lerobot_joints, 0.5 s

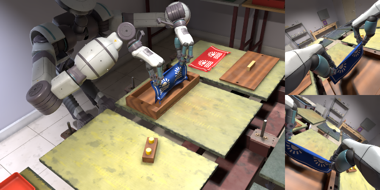R joints 122 40 -62 112 54 -96 61, 788 -106 155, 12 0 -99, 99 -1 12, 0, tips 21 47 154, 31 63 155, 6 60 154. L joints 117 48 -58 109 72 -73 40, 788 105 154, 7 -24 -97, -92 36 -16, 0, tips 21 -46 154, 29 -64 155, 6 -59 154. Torso joints 267. Base. Camera 1456 -950 863, -54 60 -59, 77 63 -7
{"right_j1.pos": 121.7, "right_j2.pos": 40.3, "right_j3.pos": -62.2, "right_j4.pos": 111.8, "right_j5.pos": 54.0, "right_j6.pos": -95.9, "right_j7.pos": 61.0, "right_grip.pos": 0, "right_thumb_x.pos": 21.4, "right_thumb_y.pos": 47.0, "right_thumb_z.pos": 153.9, "right_index_x.pos": 30.6, "right_index_y.pos": 63.3, "right_index_z.pos": 155.2, "right_middle_x.pos": 6.2, "right_middle_y.pos": 60.1, "right_middle_z.pos": 154.2, "left_j1.pos": 116.9, "left_j2.pos": 47.6, "left_j3.pos": -57.6, "left_j4.pos": 109.1, "left_j5.pos": 71.9, "left_j6.pos": -72.8, "left_j7.pos": 40.1, "left_grip.pos": 0, "left_thumb_x.pos": 20.9, "left_thumb_y.pos": -46.4, "left_thumb_z.pos": 154.0, "left_index_x.pos": 29.3, "left_index_y.pos": -63.8, "left_index_z.pos": 155.2, "left_middle_x.pos": 5.5, "left_middle_y.pos": -59.1, "left_middle_z.pos": 154.1, "t1.pos": 267.4, "forward.pos": 0.0, "left.pos": 0.0, "turn_left.pos": 0.0}

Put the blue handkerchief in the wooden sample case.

{"right_j1.pos": 116.7, "right_j2.pos": 43.1, "right_j3.pos": -64.4, "right_j4.pos": 118.0, "right_j5.pos": 47.5, "right_j6.pos": -92.3, "right_j7.pos": 65.1, "right_grip.pos": 0, "right_thumb_x.pos": 22.4, "right_thumb_y.pos": 65.1, "right_thumb_z.pos": 147.7, "right_index_x.pos": 29.2, "right_index_y.pos": 50.5, "right_index_z.pos": 150.5, "right_middle_x.pos": 6.1, "right_middle_y.pos": 56.6, "right_middle_z.pos": 152.4, "left_j1.pos": 110.7, "left_j2.pos": 50.8, "left_j3.pos": -58.3, "left_j4.pos": 115.0, "left_j5.pos": 65.0, "left_j6.pos": -66.9, "left_j7.pos": 42.6, "left_grip.pos": 0, "left_thumb_x.pos": 23.3, "left_thumb_y.pos": -64.3, "left_thumb_z.pos": 148.3, "left_index_x.pos": 29.1, "left_index_y.pos": -51.2, "left_index_z.pos": 150.4, "left_middle_x.pos": 6.1, "left_middle_y.pos": -55.1, "left_middle_z.pos": 152.0, "t1.pos": 268.6, "forward.pos": 0.1, "left.pos": 0.0, "turn_left.pos": 0.0}
